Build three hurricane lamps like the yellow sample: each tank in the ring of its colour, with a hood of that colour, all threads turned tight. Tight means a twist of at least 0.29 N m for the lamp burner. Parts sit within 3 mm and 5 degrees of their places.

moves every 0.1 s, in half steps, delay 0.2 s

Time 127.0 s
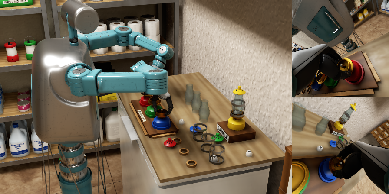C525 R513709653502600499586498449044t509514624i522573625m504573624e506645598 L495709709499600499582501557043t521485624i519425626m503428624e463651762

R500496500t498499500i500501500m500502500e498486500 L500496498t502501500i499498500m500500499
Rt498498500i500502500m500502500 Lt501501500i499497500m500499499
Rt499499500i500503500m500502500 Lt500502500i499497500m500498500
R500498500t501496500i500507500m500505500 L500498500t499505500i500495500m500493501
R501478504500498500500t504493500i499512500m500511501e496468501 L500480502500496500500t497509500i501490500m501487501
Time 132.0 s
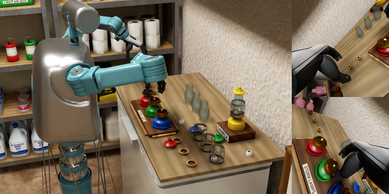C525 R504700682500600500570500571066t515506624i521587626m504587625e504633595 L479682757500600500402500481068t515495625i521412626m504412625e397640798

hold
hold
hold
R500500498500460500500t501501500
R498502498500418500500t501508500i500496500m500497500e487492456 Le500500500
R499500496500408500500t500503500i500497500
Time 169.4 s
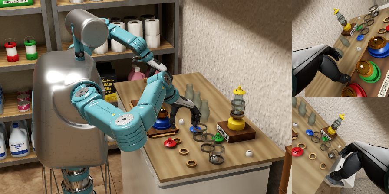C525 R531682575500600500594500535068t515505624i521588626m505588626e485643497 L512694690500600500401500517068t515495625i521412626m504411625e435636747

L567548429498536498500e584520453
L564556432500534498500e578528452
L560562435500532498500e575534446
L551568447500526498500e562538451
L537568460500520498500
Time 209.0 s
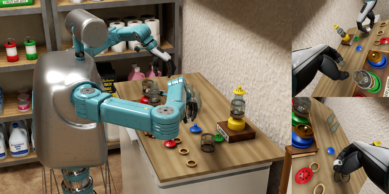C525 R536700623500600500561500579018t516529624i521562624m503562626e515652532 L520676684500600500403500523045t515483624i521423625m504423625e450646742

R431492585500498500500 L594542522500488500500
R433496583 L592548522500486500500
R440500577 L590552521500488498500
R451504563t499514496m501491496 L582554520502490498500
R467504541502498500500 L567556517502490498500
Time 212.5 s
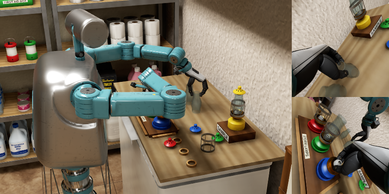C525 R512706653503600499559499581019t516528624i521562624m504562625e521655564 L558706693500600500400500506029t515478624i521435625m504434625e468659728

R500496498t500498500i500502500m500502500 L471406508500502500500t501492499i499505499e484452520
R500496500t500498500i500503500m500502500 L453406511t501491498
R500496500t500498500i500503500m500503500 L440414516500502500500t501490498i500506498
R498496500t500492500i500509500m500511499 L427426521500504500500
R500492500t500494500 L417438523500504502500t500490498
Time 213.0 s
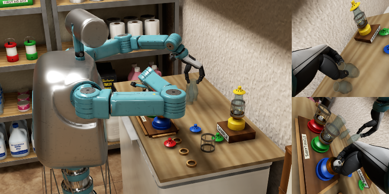C525 R512705653503600499559499581024t516526624i522564625m504564626e520654564 L552687695500600500400501507029t515479624i521435625m504434625e464650732

R507476496t500495500i500507500 L407450523500504502500
R520460490500496500500t500505500i499498500m500495500 L403456523500504502500
R551468478500490500500m500496500 L401464526500504502500
R578490464500486502500m500496500 L401466526498504502500e418490537
R595508457500484502500t500504500i500497500m500496500 L401470526498504502500e414488531
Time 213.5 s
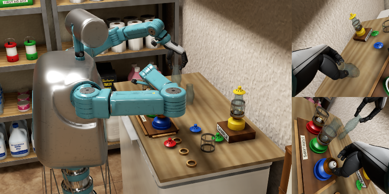C525 R515699651503600499557499582035t515522624i521572625m504571625e521651560 L527670701501600500401501510029t515479624i521435625m504434625e444645745

R597518454502482502500t500503500i500497500m500496500 L401474526500504502500
R595526457500482502500 L405486525500504502500
R595528457500482502500t500499500i500501500m500501500 L417498523498504502500
R595530457500484500500t500504499i500499500m500499500 L444510515
R595530457500484500500t499501500i500500501 L471516508500502502500
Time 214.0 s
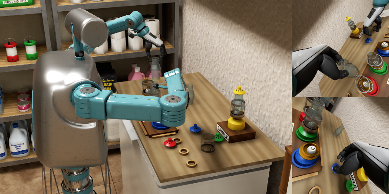C525 R539703640501600499544500590024t516527624i521567625m504566625e519655546 L502665707501600500401501513029t515479624i521435625m504434625e421645752

R595532457500482500500i500501500m500499500 L490514502
R593532457500482500500t500504500i500498500m500498500 L498510502
R584534461500484500500t500499500i500499500m500500501
R573532467500486500500t500503500i500496500m500499500 L500502500
R551526478500490498500t500498500i500499500m500501500
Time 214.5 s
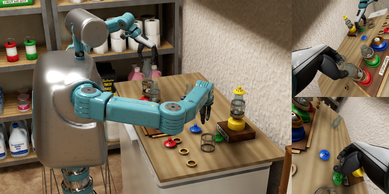C525 R564711629500600500530500595021t515530624i521567625m504565625e519661547 L496668709500600500401500515029t515479624i521435625m504434625e417646752

R530518486500494498500
R515512493
R507508496
hold
hold
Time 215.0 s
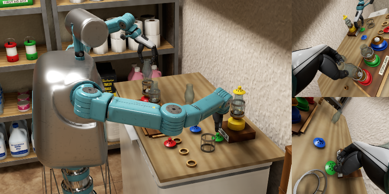C525 R573716625500600500524500597022t515529624i521565625m504566625e519664552 L496668709500600500401500515029t515479624i521435625m504434625e417646752

R500500500
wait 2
R500512500 L500512500502500500500
R500524500t500503500i500498500m500498500 L502526498504500499500
R500528502t500501500i500499500 L502542500
R500524502t500501500m500499500e501504504 L500550500
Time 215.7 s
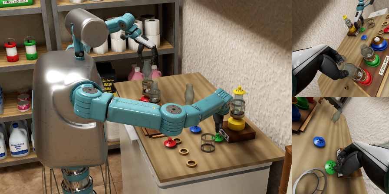C525 R574717625500600500524500597022t515528624i521565625m504566625e519665552 L496669709500600501401500515029t515479624i521435625m504434625e417646752

R498518500t500505499i500497499m500498499 L498550500
R500512500t500503500i500496500m500496500 L500546500
R500508500m500495500 L500536500
R500506500t500502501i500497501 L500528500
Ri500496500m500495500 L500518500
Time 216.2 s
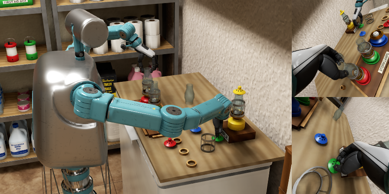C525 R574723625500600500524500597015t515532623i521562625m504563625e519666553 L496681709500600502401500515029t515479624i521435625m504434625e414649752

Rt500503500i500495500m500495500 L500512500
Rt500499500i500495500m500495500 L500506500
Ri500495500m500499500 L500504500
Rt500505499i500499499m500499499
Rt501511497i500498498m500499498
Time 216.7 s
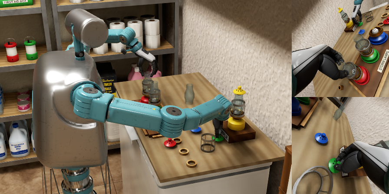C525 R574723625500600500524500597010t515532625i521557626m504557626e519667553 L496685709500600502401500515029t515479624i521435625m504434625e413650752

Rt501513497i500497498m500498499
Rt500509498
Rt500507498
R498488500m501496498 Lt501495499i500503499m500502499
R495462503 L500498500t500499500i500501500m500501500
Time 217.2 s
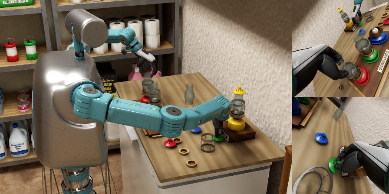C525 R574723625500600500524500597007t516535624i521557625m504557626e519667553 L496686709500600502401500515029t515479624i521435625m504434625e413651752

R482436514 Lt500501500i500499500m500499500
R465422529 Lt500501500i500498500m500498500
R449420541 Lt500502500i500497500m500497500
R438426549502500500500t500508498 Lt500503500i500497500m500497500
R431434554504502499500t500509497i499495498e504460499 L500488500t500508500i500489500m500489500
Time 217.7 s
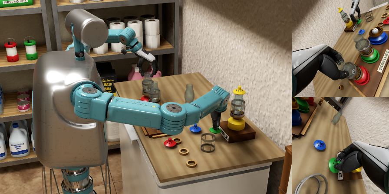C525 R568710629500600500524500597007t516535624i521556625m505557625e519659550 L496685709500600502401500515033t515481624i522434625m504433626e413650752

R428442559t501510497i499494498m500495498e504460509 L500466500t500508500i500488500m500488500
R426444560e504462518 L498454500500494500500t500504500
R424448560502500500500e503466524 L496454503500482500500
R425448562 L495470503498474500500t500499500
R425450562504502499500 L493496504498470500500
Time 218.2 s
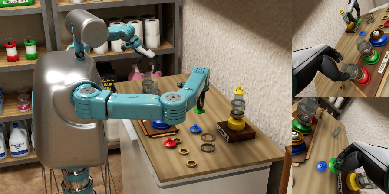C525 R552695642501600502525498597007t516535624i521556625m504557625e520651551 L496680709500600502401500513052t515488624i522421625m504421626e414649752

R425450562 L493516505498470500500
R422450560502500500500 L493522505498472500500
R422448560504500497500 L495522503500480500500
R424448560t500509497i500495498m500496498e491454555 L496520501500488500500
R425450562502502500500t500508498 L498516500500494500500
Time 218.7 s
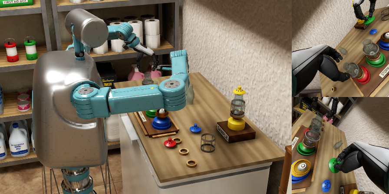C525 R532682658502600504526496596007t516535624i521556625m504557625e520643561 L494679710500600500401500488053t515487624i522420625m504419626e415649752

R423454562502502500500t500506498i500496499m500497499 L498510500
R425464562 L500506500500498500500
R428472557504500499500t500507498
R442488546
R463504528
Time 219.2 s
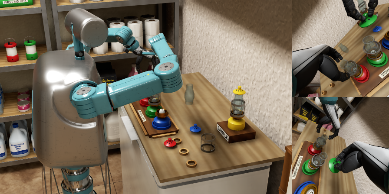C525 R510669676504600506527494596007t516535624i521556625m504557626e515631580 L494682710500600500402500481053t515487624i522420625m504419626e415649752

R484514513 L500500500
R495512505
R498508500
R500504500
R502500500500502498500
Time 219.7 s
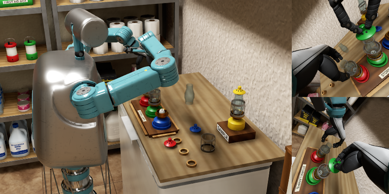C525 R503670681504600507527492596007t516535624i521556625m504557626e514631584 L494682710500600500402500481053t515487624i522420625m504419626e415649752

R502500500
hold
R500502500
R498512498
R498524498e503506495
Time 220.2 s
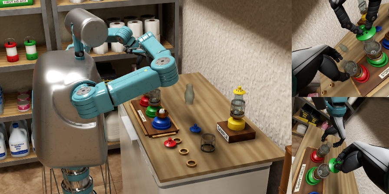C525 R503670681505600507528492596007t516535624i521556625m504557626e514631584 L494682710500600500402500481053t515487624i522420625m504419626e415649752

R498530498e503506495
R500526500
R500518500
R500514500
R500508500
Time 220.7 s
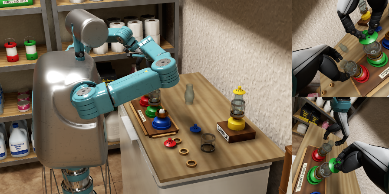C525 R503676681505600507528492596007t516535624i521556625m504557626e515633584 L494682710500600500402500481053t515487624i522420625m504419626e415650752

R500504500
hold
hold
Rt500503499i500498499m500498499
R500498500t500501500i500500501m500499500
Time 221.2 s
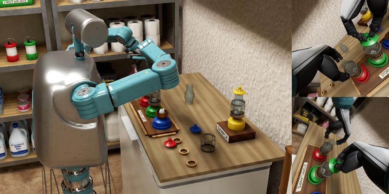C525 R503678681505600507528492596007t516535624i521556625m504557626e515634584 L494682710500600500402500481053t515487624i522420625m504419626e415650752

Rt500499500i500501500m500501500
Rt500498500i500502500m500502500
Rt500498500i500502500m500503500
R500496500t500497500i500503500m500503500
R505476495t500492500i500510500m500509500
R513458483t500499500i500503500m500502500
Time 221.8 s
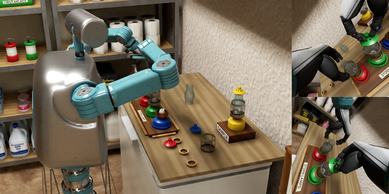C525 R503677681505600507528492596013t516532624i522559626m504560626e515634584 L494682710500600500402500481053t515487624i522420625m504419626e415650752

R536472454498504502500t500495500i500507500m500506500
R557502427498506502500t500492500i500509500m500509500
R569526415498506502500t500485500i500515500m500515500
R569536415496506503500t500482500i500517500m500517500e515524413
R565542418496508501500t500483500i500517500m500516500e508520419
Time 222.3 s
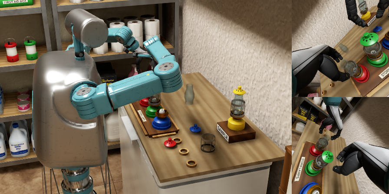C525 R513674668504600506531493595037t515521625i522572626m504573626e518635570 L494682710500600500402500481053t515487624i522420625m504419626e415650752

R565546418496508501500
R565548418496506503500
R567546417496506503500
R565546418498508502500
R565546418498508500500
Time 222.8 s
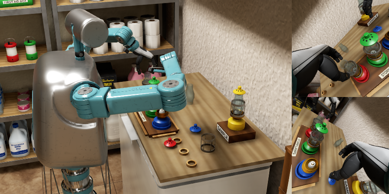C525 R531686646502600503537496593070t515504625i522589626m504588626e519643549 L494682710500600500402500481053t515487624i522420625m504419626e415650752

R565546416496506501500e483520436
R565546418496506503500
R565546418498508502500
R564550420498508502500
R562548424498506500500
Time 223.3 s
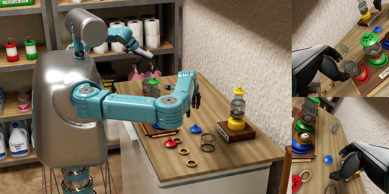C525 R548698624501600501543498590070t515504624i522589626m504588626e515650533 L494682710500600500402500481053t515487624i522420625m504419626e415649752

R556546432498506500500
R539536449498504500500
R523526471498502500500
R511516485
R505510495
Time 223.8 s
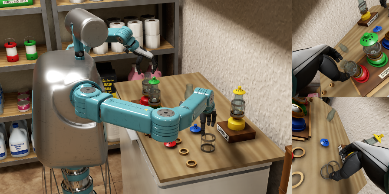C525 R560708610500600500546500589070t515504624i522589626m504588626e512655527 L494682710500600500402500481053t515487624i522420625m504419626e415649752

hold
R500502500
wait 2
L500472500
L500440498t500497500i499503500m500503500
L499410494500502500500t500491500i499508500m500509500
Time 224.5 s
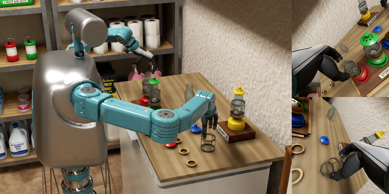C525 R561710608500600500547500588070t515504624i522589626m504588626e512656526 L494682710500600500402500481053t515487624i522420625m504419626e415649752

Re500500498 L500396490500504500500t500488500i500512500m500513500e531462494
L498390478500506500500t500489500i500512500m500512500
L495394462500510500500t500491500i500505500m500506500
L491422436500518500500t500497500i500503500m500503500
L489456414500526500500t500497500
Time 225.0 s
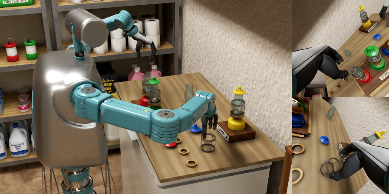C525 R561710608500600500547500588070t515504624i522589626m504588626e512656526 L493657707500600500401500485028t515476624i521433625m504433626e425639750

L489502402500528500500t500499499i500504499m500502499
L488540400500528500500t500499500i500501500m500501500
L491562404500528500500e544502485
L494568407498528500500
L500570408498528500500
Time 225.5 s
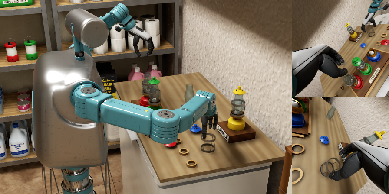C525 R561710608500600500547500588070t515504624i522589626m504588626e512656526 L490654684500600501400500508022t515472624i521435625m504435625e438635746

L506572409498528500500
L513572410500528500500
L519572413500528500500
L526572413498528500500
L532572416498526500500e566538450
